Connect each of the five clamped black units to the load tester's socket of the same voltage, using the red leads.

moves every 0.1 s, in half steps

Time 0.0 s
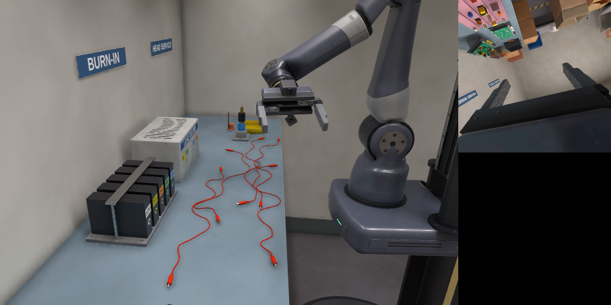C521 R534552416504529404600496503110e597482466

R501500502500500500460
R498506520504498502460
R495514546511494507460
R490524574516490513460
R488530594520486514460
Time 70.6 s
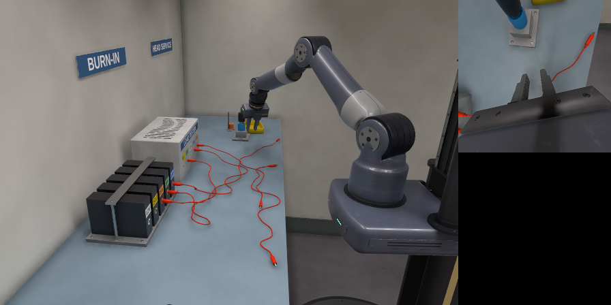C521 R526618624490592537597501523025e567526535

R558502535500536500500
R557500533500534500500
R555500534502534499500
R554502533502536499500
R557504533500536500500
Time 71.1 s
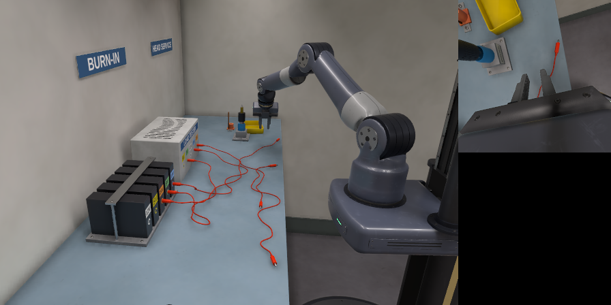C521 R542619634504592538599501488025e571532540

R558508532500536500500
R556514532500536500500
R552520527500534500500
R546528524500528500500
R537530519502520499500
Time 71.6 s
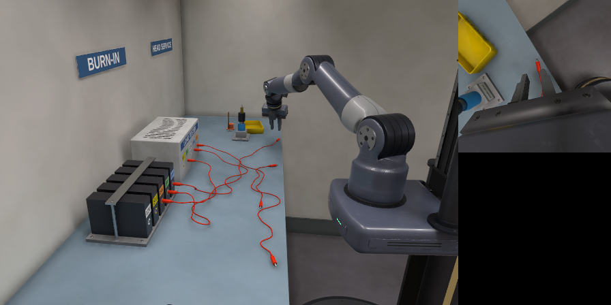C521 R556624643515593535590501457025e575543547

R521518509502510499500
hold
hold
hold
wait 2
R500518500
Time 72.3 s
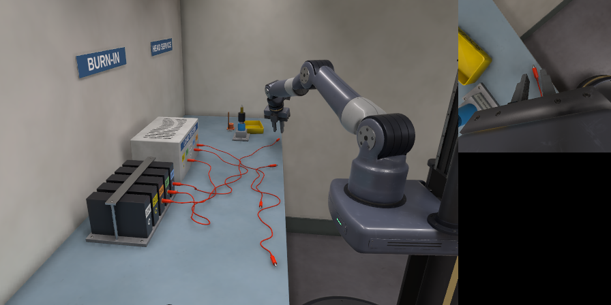C521 R559627644517592534588501453025e575546548

R498536501
R498542501
R497536500
R499530498
R502518499
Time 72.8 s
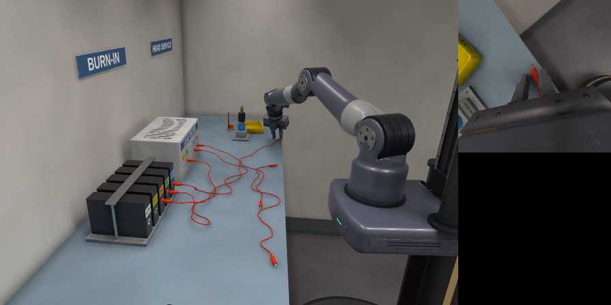C521 R558637644517592534588501453025e574553550

R502508499
hold
hold
R500498497500498500475
hold
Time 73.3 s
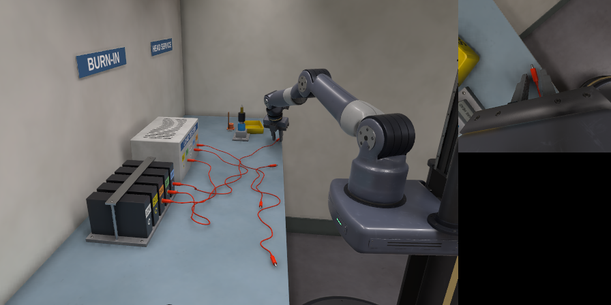C521 R558638644517592534589501454023e574553550

hold
hold
hold
hold
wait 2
R495470494500492500500
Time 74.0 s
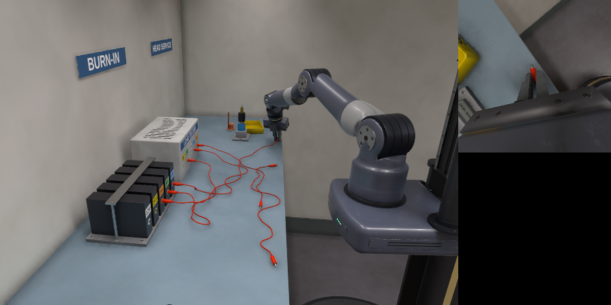C521 R558638644517592534589501455009e574553550

R488442489500484500500
R479430478500474500500
R469438466500466500500
R457452455500464500500
R448468447500464500500
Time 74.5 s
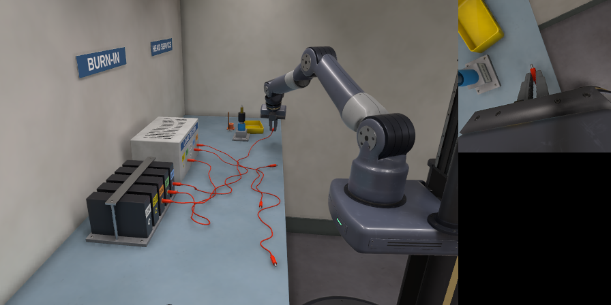C521 R550622636506592538598501482009e574534543

R444484443500464500500
R442492441498464501500
R441496440498464501500
R443496438500462500500
R444496440500462500500
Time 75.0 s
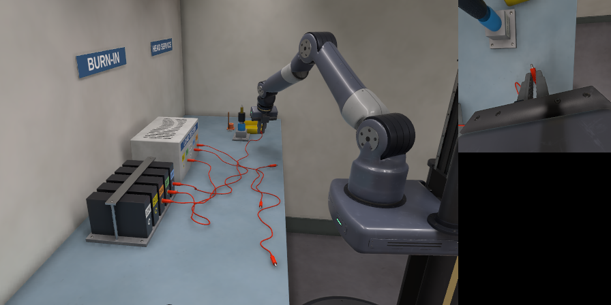C521 R534621620493592538598501517009e570523534

R443496438500464500500
R443496438500464500500
R443496438498464501500
R443498438498464501500
R444496440500464500500
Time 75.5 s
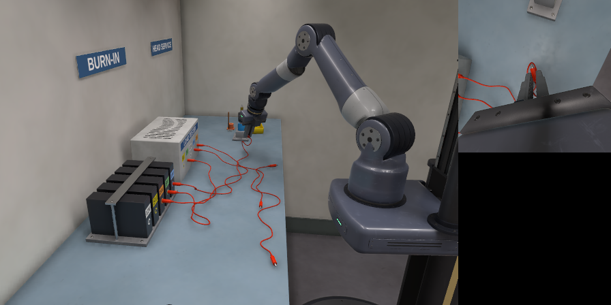C521 R518620603480592533587501550009e566517527

R443496436500462500500
R444496437500462500500
R443496438500464500500
R443498438498464501500
R444498437498464501500
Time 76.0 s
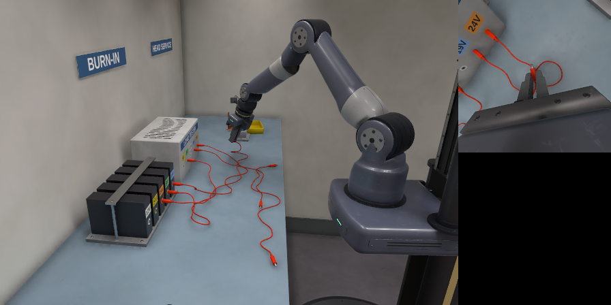C521 R501620586470592524564501577009e561514521

R446496439500464500500
R446496439500464500500
R444496437498462501500
R444498440498462501500
R442504444500464500500
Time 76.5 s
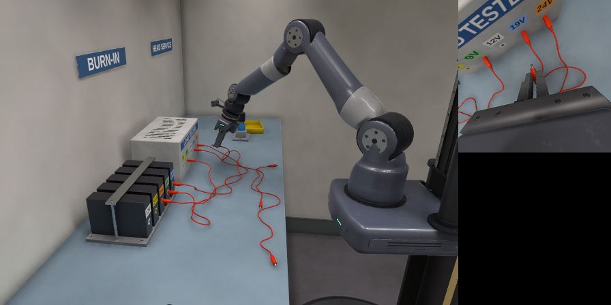C521 R486619569463592512533501595009e555513516

R436514455501464502500
R436524468500466500500
R446528486498480501500
R459524498500492503500
R480514501
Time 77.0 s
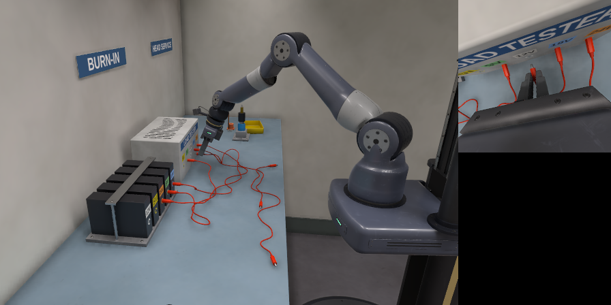C521 R471626564461592504513501599009e546523516

R494502500500500500500
R502498499
hold
hold
hold
R493500501
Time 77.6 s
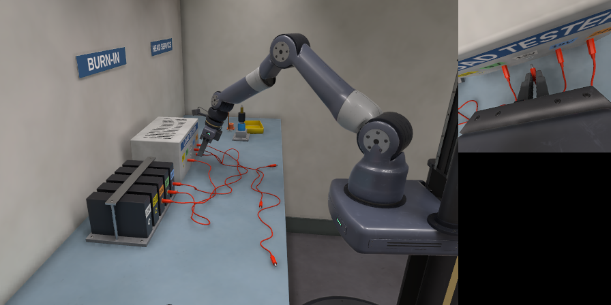C521 R471626564461592504513501599009e546523516

R486500502
R484502500
R487498500
R488498502
R488498502
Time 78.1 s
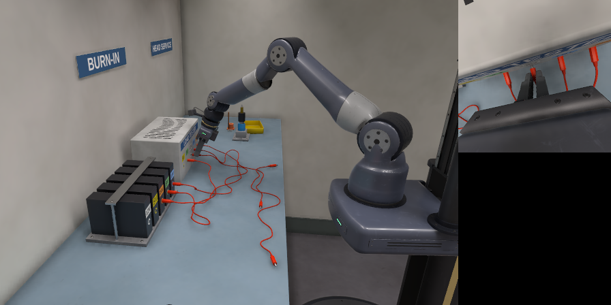C521 R467627564462592504513501599009e544526517

R484498503
R481496503
R477496504
R473498505
hold
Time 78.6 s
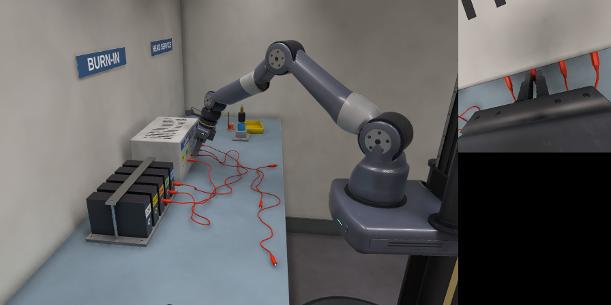C521 R466627565463593503513502599009e542529517

hold
R491498502
R503498500
R504498499
hold
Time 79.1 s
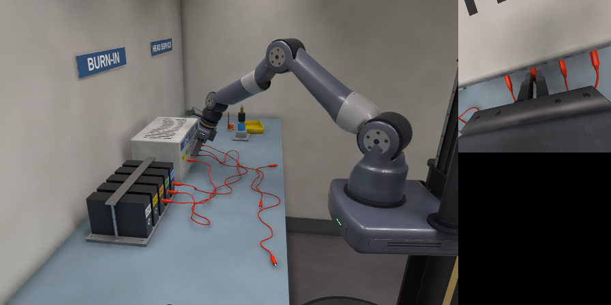C521 R466627565461592504513501599009e543527517

hold
R503498497500500500516
hold
hold
hold
hold
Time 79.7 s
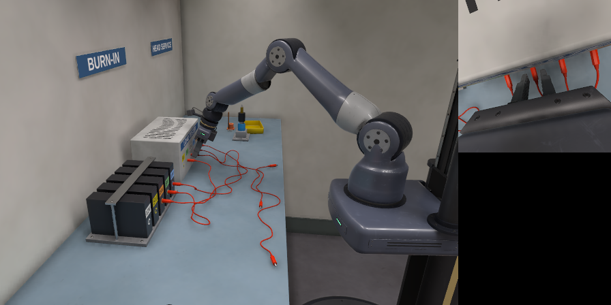C521 R466627564461592504513501599025e543527517

hold
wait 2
R520478496500494500500
R542460491500486500500
R554456478500476500500
R556464461500466500500
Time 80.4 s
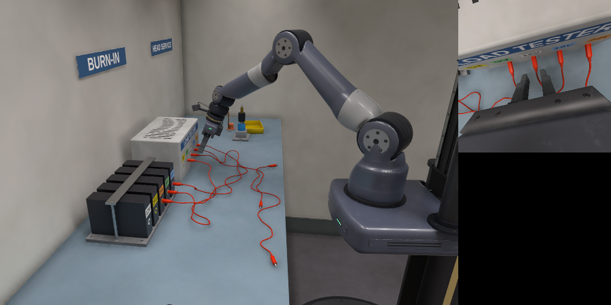C521 R473620562461592500502501600025e548519515

R553476448500464500500
R551488439500464500500
R547496434502464499500
R544500431500464497500
R544502431499464498500
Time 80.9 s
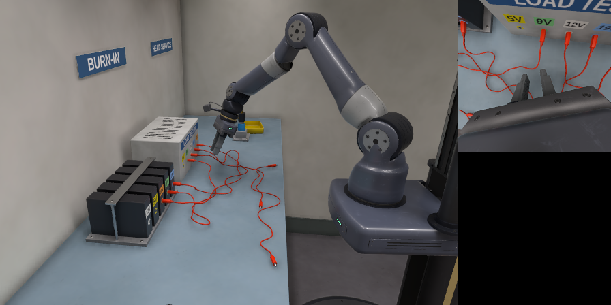C521 R487617545463592488468500595025e556509510

R544502431500464500500
R546500430500462500500
R546500430499462498500
R544502434499464498500
R545502433500464500500
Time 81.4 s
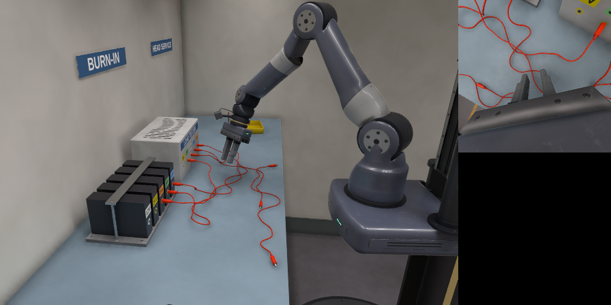C521 R499618527470592476437500578025e560502504

R545502433500464500500
R545500433502464499500
R545502433502464499500
R545502433500464500500
R545504433499464498500
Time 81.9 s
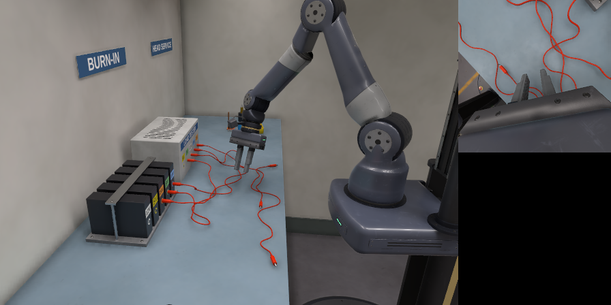C521 R510619510479593469416499555025e563497497

R545506433499464498500
R545514436500462500500
R545522441500464500500
R538530452500472500500
R530532464500480500500
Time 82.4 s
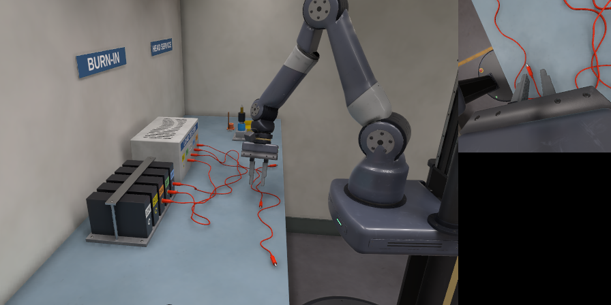C521 R522623493490593464403499524025e562496492

R517520480
hold
hold
R500500500
R500502500
R503518503500496500500
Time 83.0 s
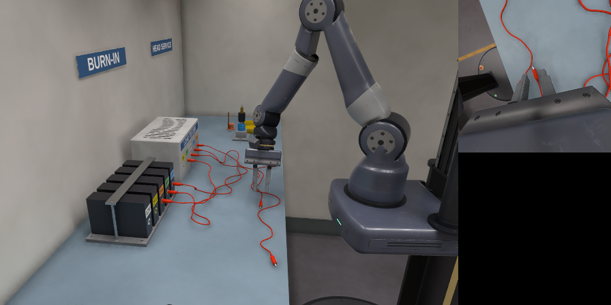C521 R525627489493593463402499518025e560497492

R505534503500492500500
R505540503500494500500
R503538503500494500500
R501530502
R502522499
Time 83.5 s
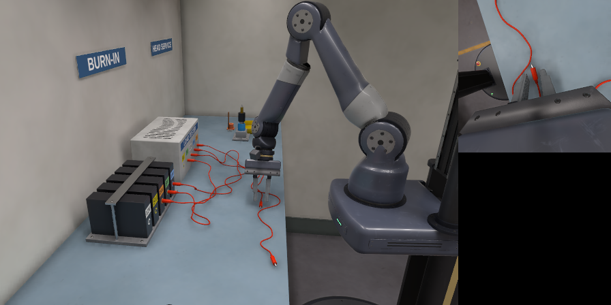C521 R526637490495593463401499512025e553503497

R502510499
hold
hold
R501500502500500500475
hold
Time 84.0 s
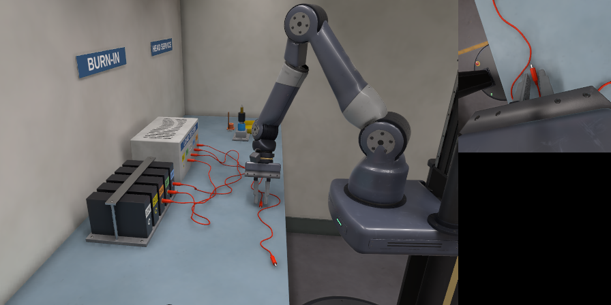C521 R526638490495593463401499512016e552504497

hold
R502498499
hold
hold
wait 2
R495474497500508500500
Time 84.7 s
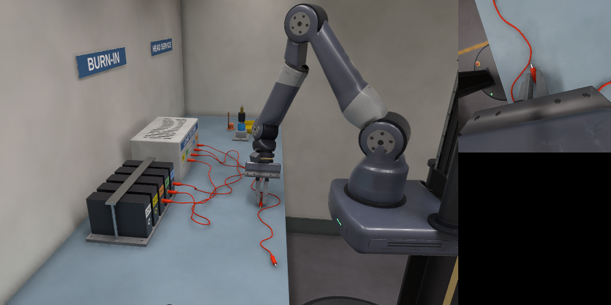C521 R526638490495593463401499512009e552504497

R488448492500518500500
R483438486500526500500
R475442479500532500500
R464452470500534500500
R456464464500534500500
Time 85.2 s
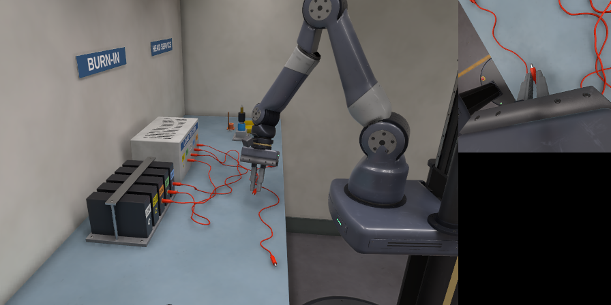C521 R519624485486593466407500537009e562494487

R449478462500536500500
R447488459498536501500
R445494457498536501500
R448496457500536500500
R448496457500536500500
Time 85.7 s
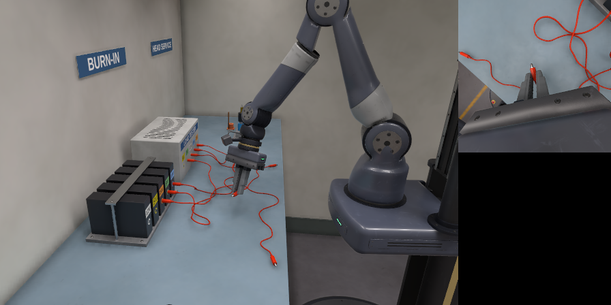C521 R505621473476593472425500566009e560493478

R445496457498536501500
R445496457498536501500
R447496459498536501500
R450498459500534500500
R448496457500534500500
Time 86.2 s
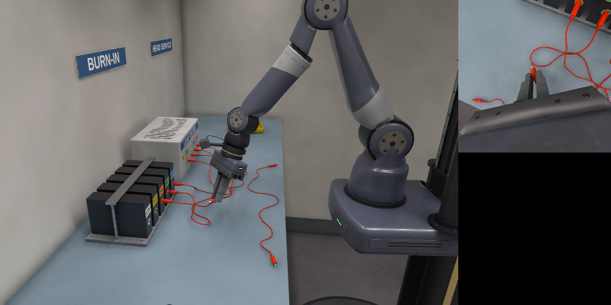C521 R491620463468593480448500586009e555495469

R448496457498536501500
R448496457498538501500
R448496460498536501500
R447498459498536501500
R448500463498536501500
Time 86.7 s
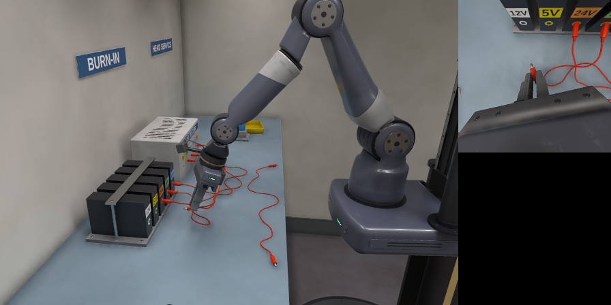C521 R475619450463593493483501598009e549499460

R446506467498536501500
R444514477500536500500
R443522488500534500500
R451524497498522501500
R464522501
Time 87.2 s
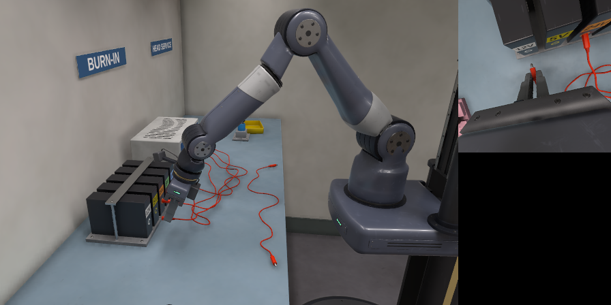C521 R460624444463593504512501599009e539509453

R483514504
hold
R501496502
hold
hold
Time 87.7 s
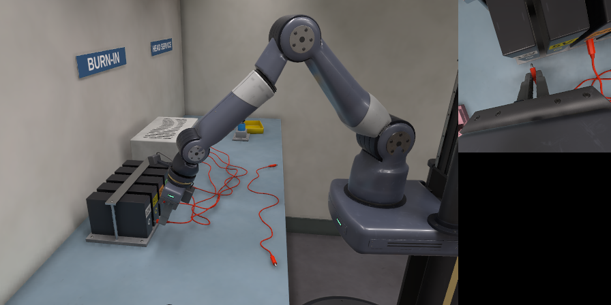C521 R457626444463593504512501599009e537511453

hold
hold
R503498503
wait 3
R493500501
R486502502
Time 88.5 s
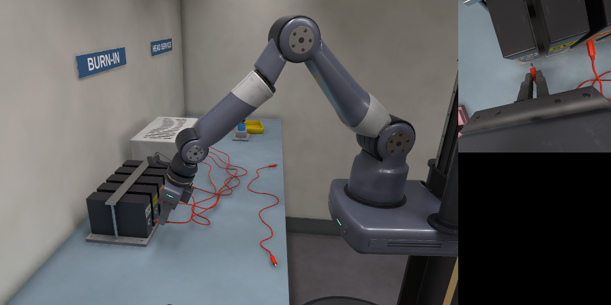C521 R457626444463593504512501599009e537512453

R485502504
R487500503
R487498503
R487498503
R484496503
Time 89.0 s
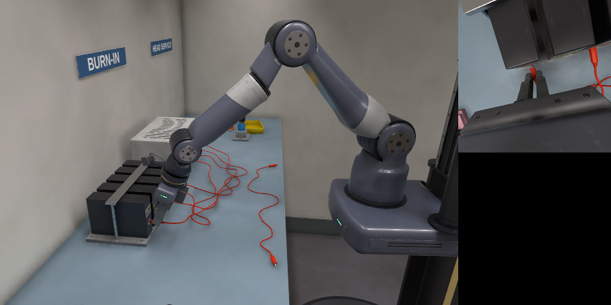C521 R453627445464593503512501599009e535514454

R481496506
R477496507
R474496506
R478496505
hold
hold
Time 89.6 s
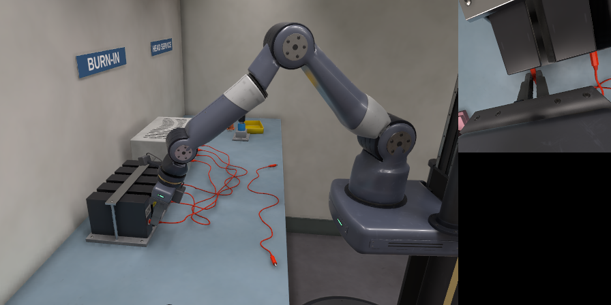C521 R452627445465594503512501599009e533515454

R491498502
R501498502
R504498502
hold
hold
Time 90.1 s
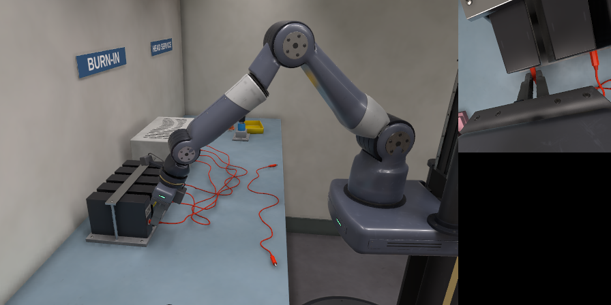C521 R452627445463593503512501599009e534514454

R504496502500502500515
hold
hold
R501500502
hold
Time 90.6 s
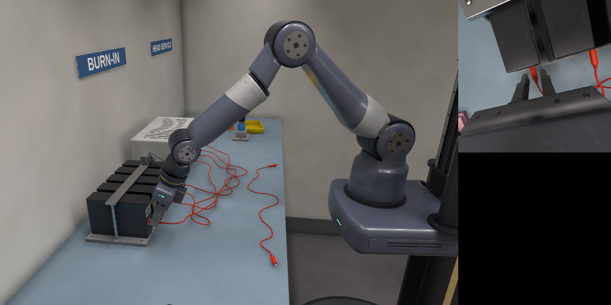C521 R452627445463593504513501599024e534514454

hold
hold
R519482497501492502500
R535466494501484502500
R543462492500476500500
R545470491499468498500
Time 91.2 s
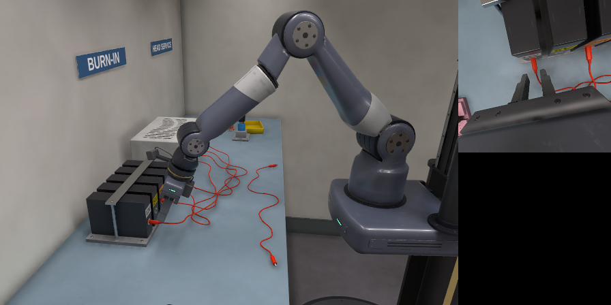C521 R458621444462593500502501600024e540508455

R545476488500464500500
R548482486500464500500
R550488484500464500500
R551492486500462500500
R551496483500462500500
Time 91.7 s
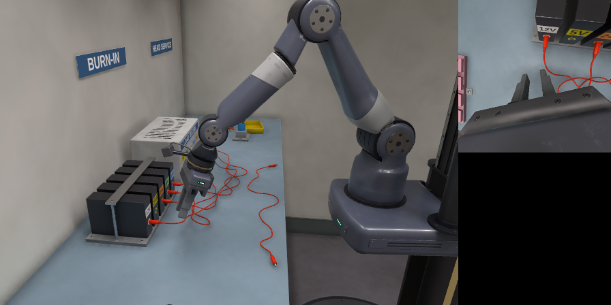C521 R471617440464593487467500595024e548501457

R551498483500464500500
R551502483502464499500
R553502482502462499500
R553502482499462498500
R551500483499462498500
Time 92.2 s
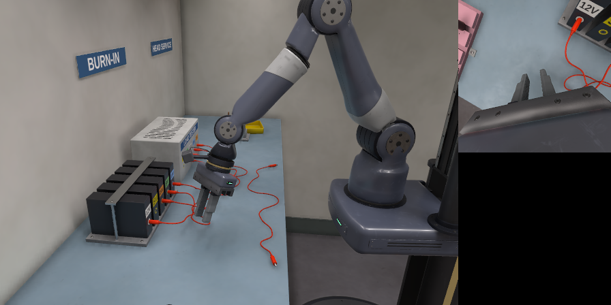C521 R485618434471593476437500577024e553497457

R551502483500464500500
R554502483500464500500
R554502483500462500500
R552502484500462500500
R552500484500464500500
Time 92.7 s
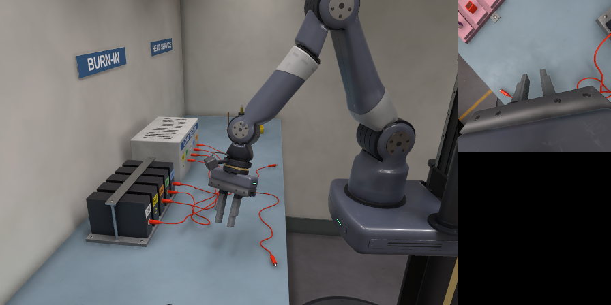C521 R499618429481593468414500551024e557495457

R552502484500462500500
R552504484500462500500
R552504484500464500500
R554506486500464500500
R551510486499464498500
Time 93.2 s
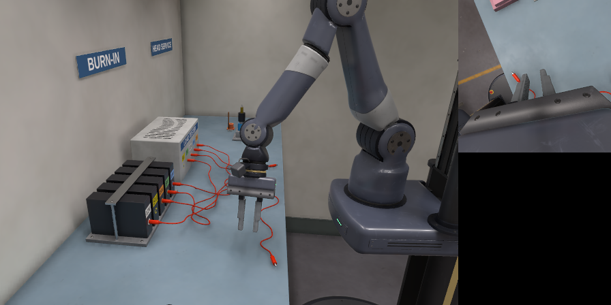C521 R514620425493593463402499518024e560493456

R551516486499462498500
R548520488500464500500
R543526489500472500500
R538528492500480500500
R523518496500488500500
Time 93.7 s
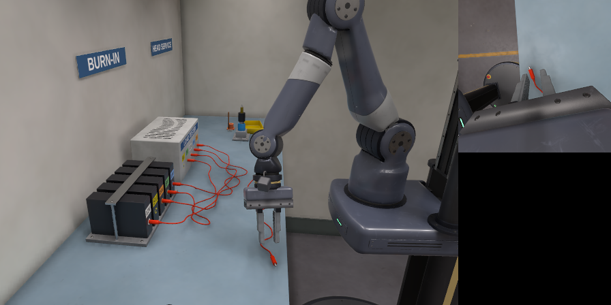C521 R526626421504593463401500488024e557495453

hold
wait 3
R500500500
hold
R498500501
hold
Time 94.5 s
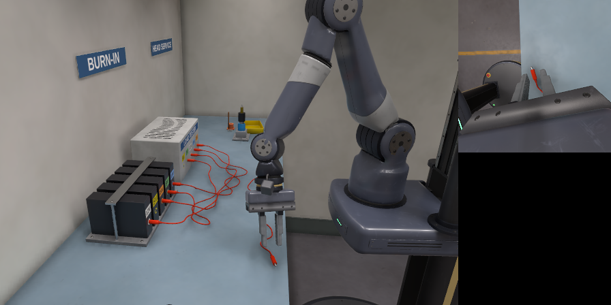C521 R527627421505593463401500487024e556496452

R501500502
hold
R503508503500498500500
R506526508500496500500
R508538509500496500500
R506540508500496500500
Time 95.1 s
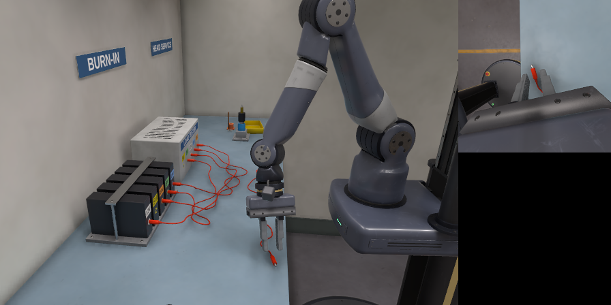C521 R527632422506593463401500485024e552499452

R504534505500496500500
R501526502
R501514502
R501504502
R501500502
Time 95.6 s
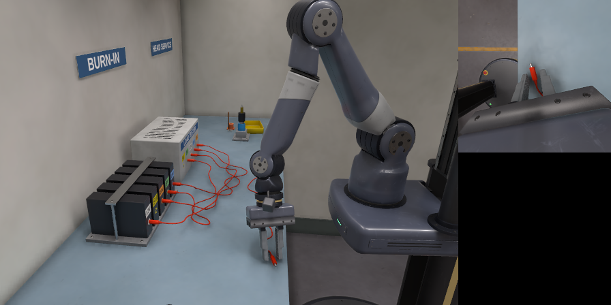C521 R528638422506593463401500483024e546503451

R501500502500500500475
hold
hold
hold
hold
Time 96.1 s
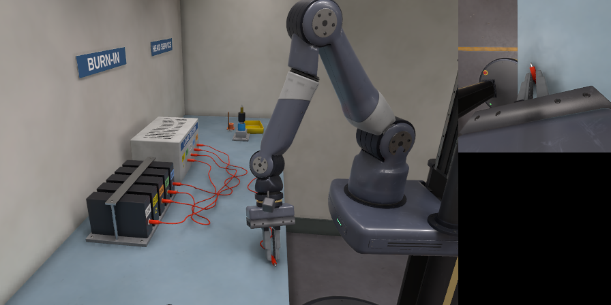C521 R528638423506593463401500483009e546503450

hold
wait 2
R495476504500508500500
R490454506500518500500
R485448507500526500500
R479452510500532500500
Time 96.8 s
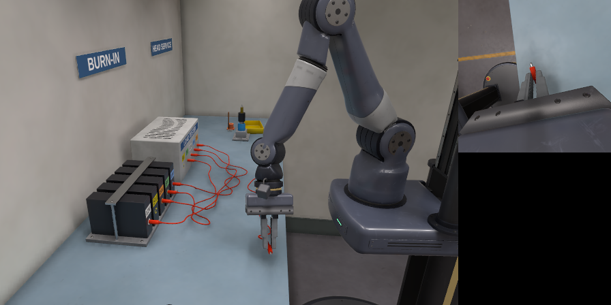C521 R526631423502593463400500495009e553498453

R473458515500536500500
R467464520500536500500
R460472524500536500500
R458480525500536500500
R454488526500536500500
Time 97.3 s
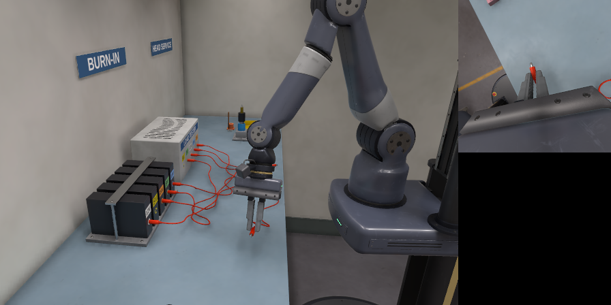C521 R514621429488593465405500532009e560493457

R452494527500536500500
R454496529500536500500
R452496527501536502500
R454498529501536502500
R454498529498534501500
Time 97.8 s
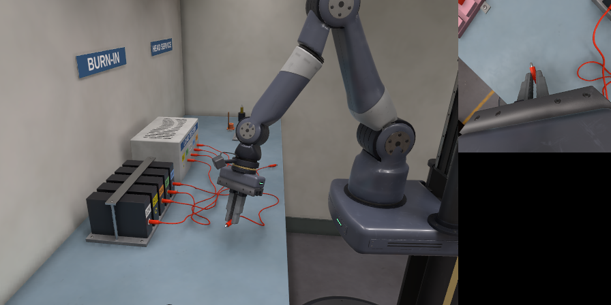C521 R501621437477593471422501563009e558494460

R455496527500534500500
R455496527500536500500
R454496529501536502500
R454498529501536502500
R454498529500536500500
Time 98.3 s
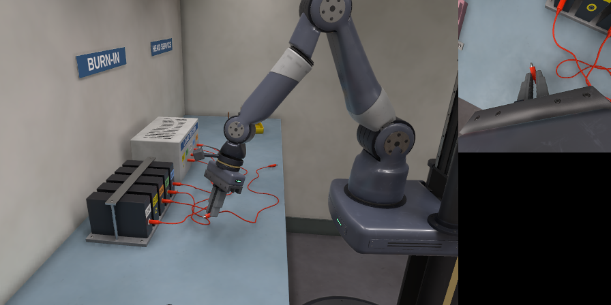C521 R488620445469593480447500585009e554496461

R456496529498536501500
R456496529498536501500
R456498529500536500500
R454500529500536500500
R455500527500536500500
